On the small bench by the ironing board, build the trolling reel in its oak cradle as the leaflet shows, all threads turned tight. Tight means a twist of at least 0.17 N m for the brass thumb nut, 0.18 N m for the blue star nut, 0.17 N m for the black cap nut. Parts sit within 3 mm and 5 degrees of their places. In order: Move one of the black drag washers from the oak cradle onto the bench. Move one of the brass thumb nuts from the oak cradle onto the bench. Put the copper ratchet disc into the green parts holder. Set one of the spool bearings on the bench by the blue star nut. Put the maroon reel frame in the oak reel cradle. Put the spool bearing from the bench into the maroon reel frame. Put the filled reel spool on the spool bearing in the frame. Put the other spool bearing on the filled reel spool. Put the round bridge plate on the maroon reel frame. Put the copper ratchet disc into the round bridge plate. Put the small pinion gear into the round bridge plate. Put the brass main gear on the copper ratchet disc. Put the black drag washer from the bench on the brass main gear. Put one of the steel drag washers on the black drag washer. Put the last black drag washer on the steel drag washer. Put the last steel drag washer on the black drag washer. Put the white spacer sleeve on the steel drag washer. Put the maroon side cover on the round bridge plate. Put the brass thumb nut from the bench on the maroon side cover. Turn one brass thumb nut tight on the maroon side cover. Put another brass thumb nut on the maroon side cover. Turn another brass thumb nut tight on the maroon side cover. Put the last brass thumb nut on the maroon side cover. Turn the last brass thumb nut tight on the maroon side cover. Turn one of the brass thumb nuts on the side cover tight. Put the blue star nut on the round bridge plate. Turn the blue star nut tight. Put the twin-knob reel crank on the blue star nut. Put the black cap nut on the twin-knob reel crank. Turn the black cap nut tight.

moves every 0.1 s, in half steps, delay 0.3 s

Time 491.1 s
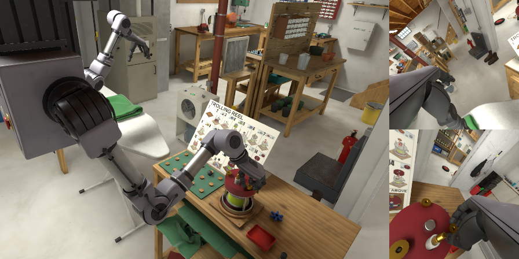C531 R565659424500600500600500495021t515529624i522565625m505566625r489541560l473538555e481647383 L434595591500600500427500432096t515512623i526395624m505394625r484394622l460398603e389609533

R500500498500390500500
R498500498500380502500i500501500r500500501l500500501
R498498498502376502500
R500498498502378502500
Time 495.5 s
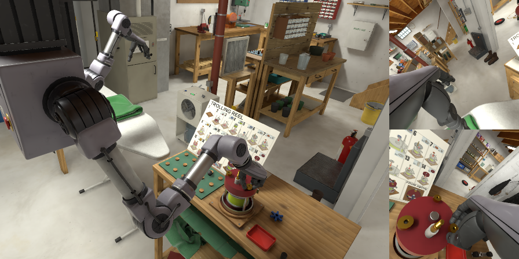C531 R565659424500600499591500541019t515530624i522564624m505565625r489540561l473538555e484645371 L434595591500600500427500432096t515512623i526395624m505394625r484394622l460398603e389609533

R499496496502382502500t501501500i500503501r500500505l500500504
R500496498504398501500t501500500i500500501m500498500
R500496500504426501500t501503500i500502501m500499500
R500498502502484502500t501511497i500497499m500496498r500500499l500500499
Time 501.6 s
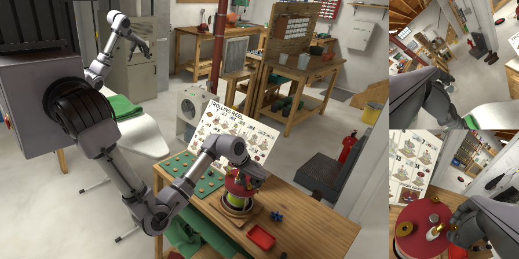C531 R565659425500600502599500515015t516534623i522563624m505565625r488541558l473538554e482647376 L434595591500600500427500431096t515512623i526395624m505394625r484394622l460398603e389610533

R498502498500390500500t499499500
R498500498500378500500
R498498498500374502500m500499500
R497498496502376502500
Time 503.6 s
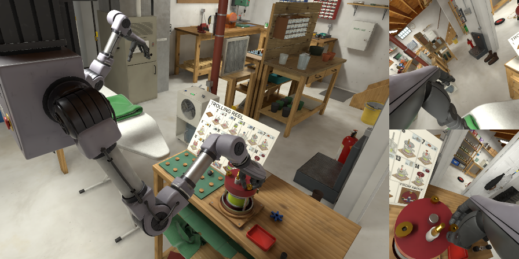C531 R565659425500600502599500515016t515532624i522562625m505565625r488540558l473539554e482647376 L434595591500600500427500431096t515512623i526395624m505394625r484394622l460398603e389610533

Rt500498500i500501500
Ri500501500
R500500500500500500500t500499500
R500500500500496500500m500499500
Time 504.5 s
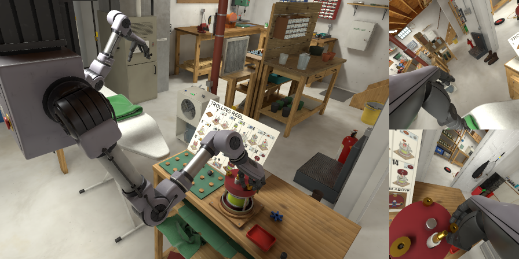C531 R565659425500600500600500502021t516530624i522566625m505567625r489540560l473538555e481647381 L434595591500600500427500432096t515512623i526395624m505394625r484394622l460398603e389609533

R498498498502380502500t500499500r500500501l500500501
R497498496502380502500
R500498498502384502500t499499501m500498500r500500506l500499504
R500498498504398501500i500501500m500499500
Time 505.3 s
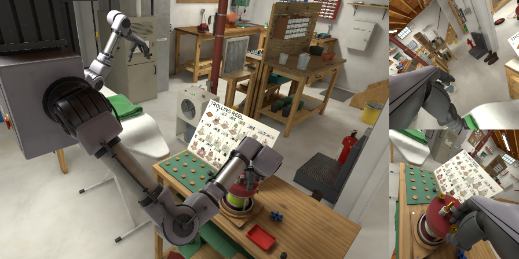C531 R564659424501600499500501600021t515529624i522565625m505565625r489540565l473537558e502629355 L434595591500600500427500432096t515512623i526395624m505394625r484394622l460398603e389609533

R498500502500610500500t501513496m500492498r500500497l500500498
R500500502500618498500t500511497m500493498l500500498
R500500502500624498500t500509497i500497499m500494498r500500497
R502500502500622500500t500507498i500497500m500494498r500501497l500501498
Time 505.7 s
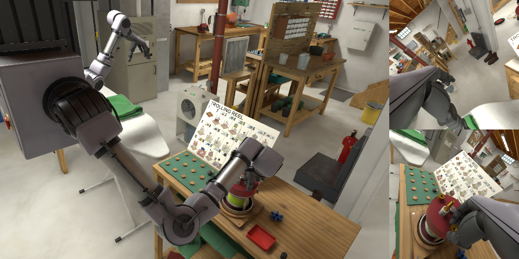C531 R564659424499600499518501598014t515533624i522561624m505564624r489540562l473538556e500630352 L434595591500600500427500432096t515512623i526395624m505394625r484394622l460398603e389609533

R502500500500620500500t500505499i500499500m500496499r500500498l500500498
R502500500498602498500t500502500i500499500m500498500r500500501l500500501
R500500498496576499500t500501500i500500499m500501500
R498502498496516499500t500500499
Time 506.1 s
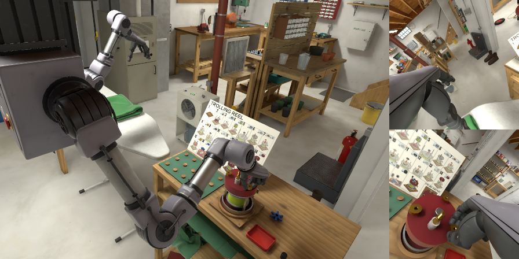C531 R565659425499600501586500551015t515533624i522561624m505564625r488541559l473538554e487643363 L434595591500600500427500431096t515512623i526395624m505394625r484394622l460398603e389610533

R497502496498460500500t500499499i500500499r500500501
R499502496498416500500i500501500m500501500
R500500498498390500500t500498500i500501500m500501500
R496500499500380500500
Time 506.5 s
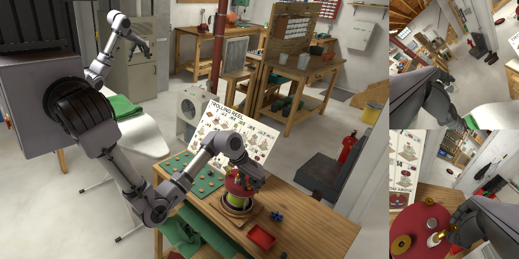C531 R565659425500600501600500504017t515532624i522563624m505566626r489541560l473538555e481647380 L434595591500600500427500432096t515512623i526395624m505394625r484394622l460398603e389609533

R495500497502378502500
R498500498502378502500
R500498498502380502500t500499501i500502501r500499506l500500505
R500498500504396501500t500501501i500499501
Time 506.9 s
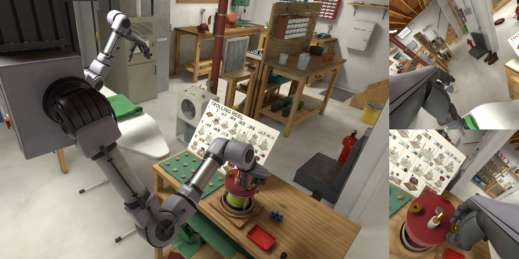C531 R565659424500600498573501568020t515530624i522564624m505567625r489541560l473538555e490640358 L434595591500600500427500432096t515512623i526395624m505394625r484394622l460398603e389609533

R500498500504422501500t501508498i500499500m500496499r500500504l500500503
R498498500502480502500t502519494i499492498m500490497r500501498l500500498
R498500502500540502500t502523492i499491497m500488496r500500497
R498500502500586502500t501519494i500494498m500492497r500500497
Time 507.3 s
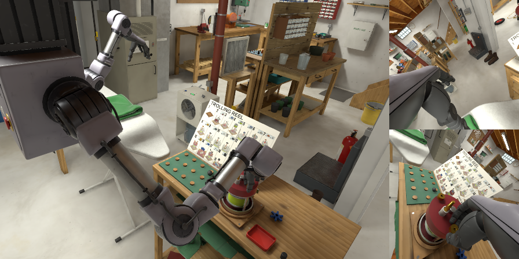C531 R565659424501600499501501600022t515529624i522566625m505567625r489540564l473538559e502629355 L434595591500600500427500432096t515512623i526395624m505394625r484394622l460398603e389609533

R501500504500612500500t501515495m500491497r500500497l500500498
R501500504500618498500t501513496i500497500m500493498l500500498
R501500504502620498500t501510497i500498500m500493498r500500497l500500498
R502500502500622498500t501508497m500494498r500501497l500500498
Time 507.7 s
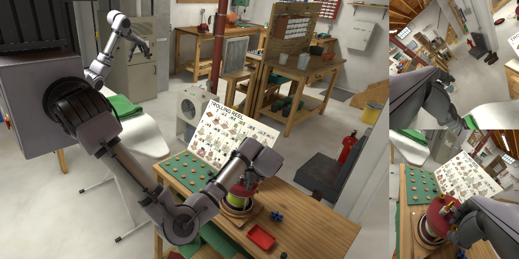C531 R564659424500600499518501598013t516534623i522561624m505564625r489540563l473538557e500630352 L434595591500600500427500432096t515512623i526395624m505394625r484394622l460398603e389609533

R502500500500620500500t500506498i500499499m500496498r500500498
R502500500498604500500t500502500i500499500m500498500r500500501l500500501
R500500498498576498500t499500500i500499500m500500501
R498500498496518499500t500499500i500499500m500501500r500500502
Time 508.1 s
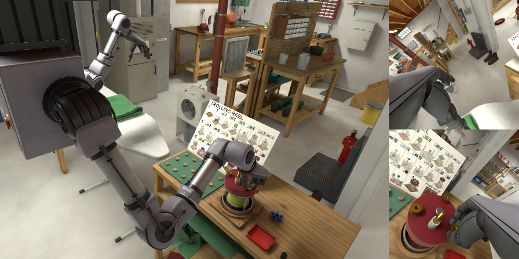C531 R565659425500600501586500551014t516534624i522562625m505565625r489540559l473538555e487643363 L434595591500600500427500432096t515512623i526395624m505394625r484394622l460398603e389610533

R497500496496460501500i500500499
R499502496498412500500t500499500i500501500m500501499
R500502498500388500500t499498500i500501500
R498500498500378500500m500501500
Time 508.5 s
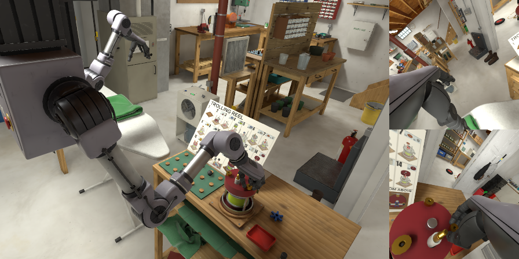C531 R565659425500600501600500503017t516533624i522563625m505567626r489540560l473538555e481647380 L434595591500600500427500432096t515512623i526395624m505394625r484394622l460398603e389609533

R496500499502378502500
R497500496502378502500m500499500
R497500496502378502500r500500506l500500504
R498500498504398501500i500499500m500496500
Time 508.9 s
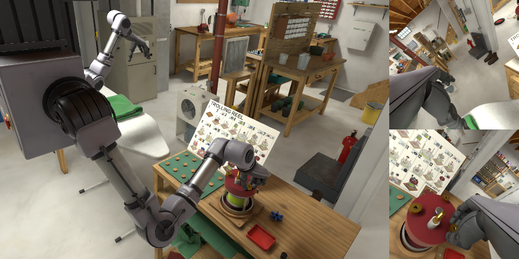C531 R565659424500600499573501568020t516531624i522564625m505567625r489541560l473538555e490640358 L434595591500600500427500432096t515512623i526395624m505394625r484394622l460398603e389609533

R498498500504426501500t501506499i500498500m500497499r500500504l500500503
R500498502502480502500t501515496i500494499m500494498r500500498l500501498
R500500502500538502500t501516495i499493498m500494497l500500497
R498502502500586500500i500495498m500495498r500500497
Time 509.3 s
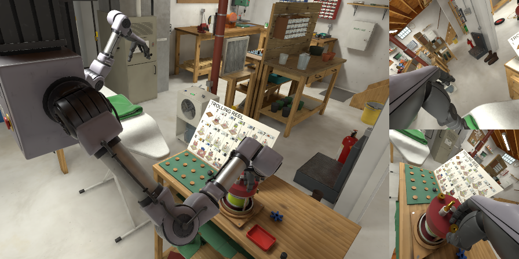C531 R564659424501600499501501600020t515530624i522564625m505566625r489540565l473538558e502629354 L434595591500600500427500432096t515512623i526395624m505394625r484394622l460398603e389609533

R499500504500610500500t501513496i500496499m500494498r500500497l500500498
R501500504502620500500t501511497l500500498
R501500504502624498500t501510497r500500497l500500498
R502500502500622498500t501509497i500497499r500501497l500501498
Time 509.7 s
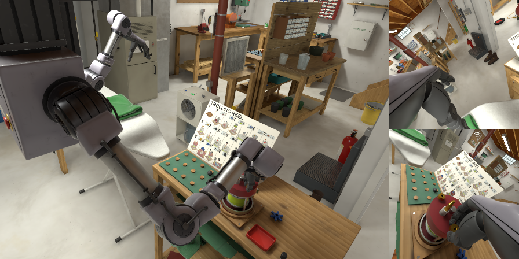C531 R564660424500600499517501599014t515534623i522561624m505565624r489540563l473538556e500630352 L434595591500600500427500432096t515512623i526395624m505394625r484394622l460398603e389609533

R502500500498618500500t500507498i500498499m500496498r500500498
R500500500498604500500t500502500i500499500m500498500r500500501l500500501
R500500500498582498500t500499500i500499500m500501500
R500500498496546499500i500499500r500500502
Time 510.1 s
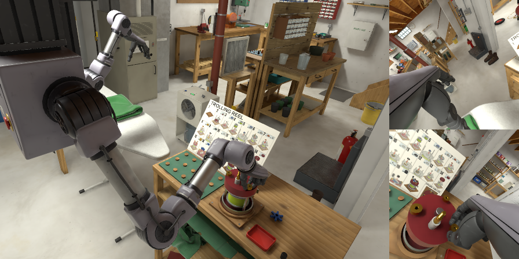C531 R565659425500600501586500551014t515534623i522561625m505565625r489541559l473538554e487643362 L434595591500600500427500431096t515512623i526395624m505394625r484394622l460398603e389610533

R500500498496518501500t500499500i500500499
Rt500499500i500501500m500500499
Rt500498500
Rm500501500
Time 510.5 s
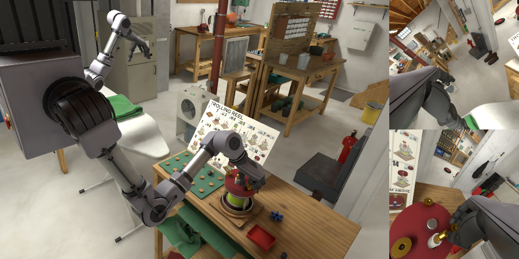C531 R565659425500600501600500496017t515533624i522563625m505567625r489541560l473538555e480648383 L434595591500600500427500432096t515512623i526395624m505394625r484394622l460398603e389610533

Rt500499500i500499499
R498500498500494500500
R498500498500470500500m500499500
R500502498500442500500
R500500498500412500500i500497500
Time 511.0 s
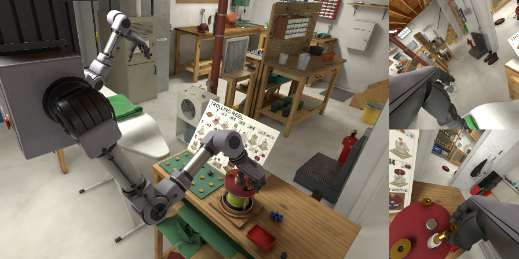C531 R565659425500600500600500494020t515531624i522565625m505568625r489541561l473538555e481647384 L434595591500600500427500432096t515512623i526395624m505394625r484394622l460398603e389609533

R498500500500388500500m500499500
R498500498500378500500
R497500496502376502500m500499500
R497500496503380504500i500499499
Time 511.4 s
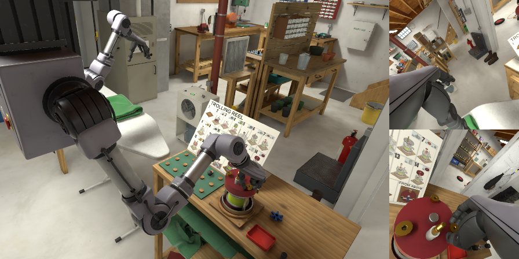C531 R565659424500600500595500531020t516531624i522565625m505567625r489541561l473538555e484646371 L434595591500600500427500432096t515512623i526395624m505394625r484394622l460398603e389609533

R498500498502382502500t499499501i500500501r500499505l500499505
R500500500504398501500t500501500i500501500
R500498500504422501500t500510498i500497500m500496499r500500502l500500502
R498500500502482502500t501518494i499492497m500492497r500501498l500500498
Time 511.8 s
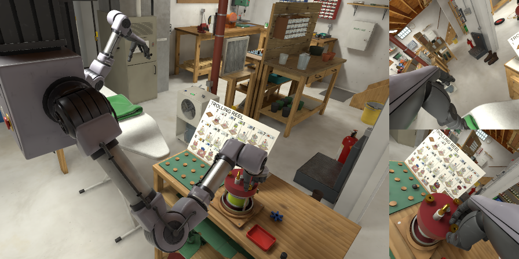C531 R564659424500600498537501593019t516531624i522563624m505566625r489541561l473538555e497632352 L434595591500600500427500432096t515512623i526395624m505394625r484394622l460398603e389609533

R498500502500540502500t501518494r500500497
R498500502500586500500t501515495i500495499m500493498r500500497l500500497
R500500502500608500500t501512496i500497500r500500497
R500500502500620500500t501511497m500493498l500500498
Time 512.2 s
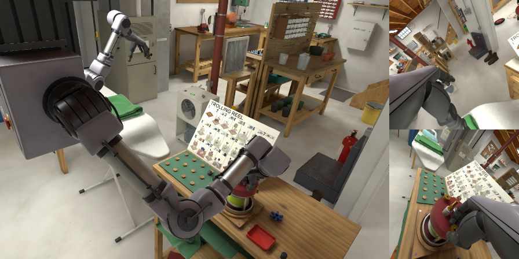C531 R564659424500600500489500599015t516532624i522560624m505564624r489540564l473538558e504628357 L434595591500600500427500432096t515512623i526395624m505394625r484394622l460398603e389609533

R503500504500622500500t501508498i500497499m500494498r500501497l500500498
R502500502500622498500t501506498i500498499m500495498l500501498
R502500500500620498500t501504499m500497499l500500499
R500500498498604500500t500502500i500499500m500499500r500499501
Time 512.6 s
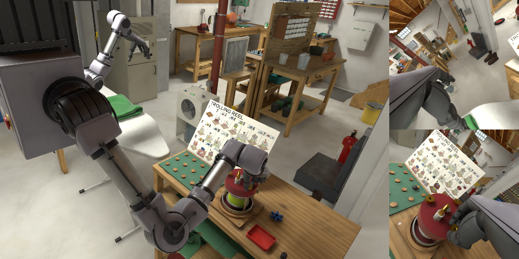C531 R564659424499600500556501583014t515534623i522560625m505565625r489540560l473537555e494635353 L434595591500600500427500432096t515512623i526395624m505394625r484394622l460398603e389609533

R500500498496576501500t499500500i500499500m500499500l500499501
R499502496496516501500t499499500i500499500m500500499
R499502496496460501500t500499500i500500499r500500501l500500501
R499502494496414501500t500498500m500501500
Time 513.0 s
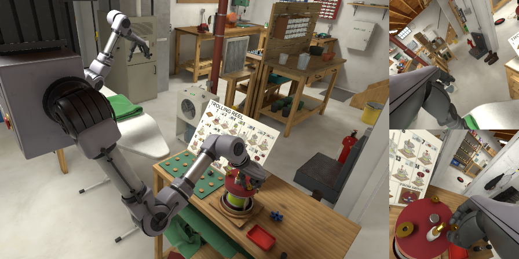C531 R565659425500600502599500515015t516534624i522562625m505566625r488541558l473538554e482647376 L434595591500600500427500431096t515512623i526395624m505394625r484394622l460398603e389610533

R498502498498390500500i500501499m500502500
R497502496500376500500t500498499
R496502499500376502500m500501500
R497500496500378502500t499498500i500500501m500499500
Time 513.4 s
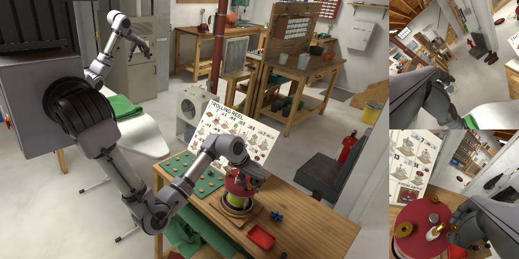C531 R565659425500600500595500531018t516532624i522564625m505567625r489540560l473537555e484646371 L434595591500600500427500432096t515512623i526395624m505394625r484394622l460398603e389609533

R500500498503380504500t499498501i500502501r500500506l500500505
R499500496503394504500t499501501i500499501m500496500
R498500498502424502500
R498500500502480502500t500499500i500501500m500499500
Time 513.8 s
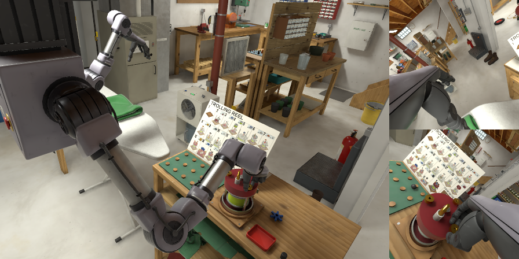C531 R564660424501600498539501592021t516530623i522564624m505568625r489540560l473537555e496633352 L434595591500600500427500432096t515512623i526395624m505394625r484394622l460398603e389609533

R500500502500540502500t501510498i500496499m500497499r500500499l500500499
R498502500500586500500t501513496i500495498m500496498r500500497l500500497
R498502502500610500500t501515496i499493498m500494498
R499500504502618500500t502512496m500493498r500500497l500500497
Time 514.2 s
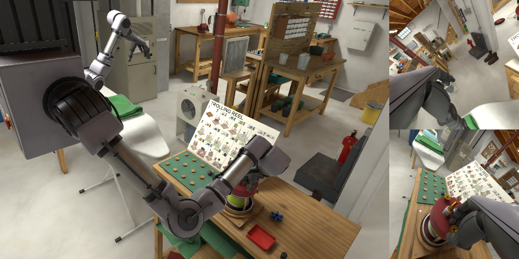C531 R564659424500600500489500599020t515529624i522564625m505565625r489540566l473537560e504628357 L434595591500600500427500432096t515512623i526395624m505394625r484394622l460398603e389609533

R503500504502622498500t503511497r500500497l500500498
R504500499500622498500m500492497l500500498
R504500499498622500500t502507498i500499500m500494498
R502500498498606500500t500502499m500498499r500500501l500500501
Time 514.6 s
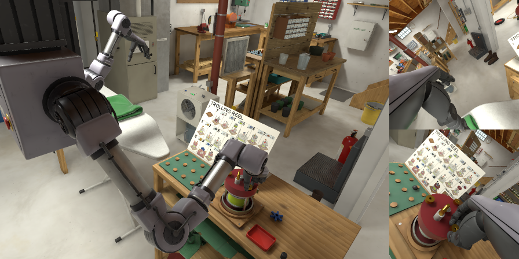C531 R564659424499600500556501583014t514534623i522560624m505566625r489540563l473537557e494635353 L434595591500600500427500432096t515512623i526395624m505394625r484394622l460398603e389609533

R500500498496578499500t499499500i500502500m500499500
R499500496496520499500t499498500i500502500m500500499
R499502496496464501500t499498500i500502500m500500499r500500501
R501502492498424500500m500500499
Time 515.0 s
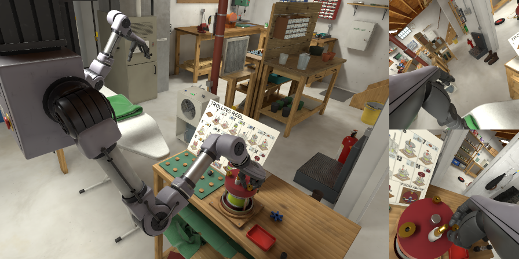C531 R565659425499600502599500515013t515535623i521559624m505566625r489540561l473537555e482647376 L434595591500600500427500431096t515512623i526395624m505394625r484394622l460398603e389610533

R499500494498400500500
R497500494500390500500
R497500496502390500500t501497501i500504501m500500501r500500504l500500503
R498498498502406500500m500497501
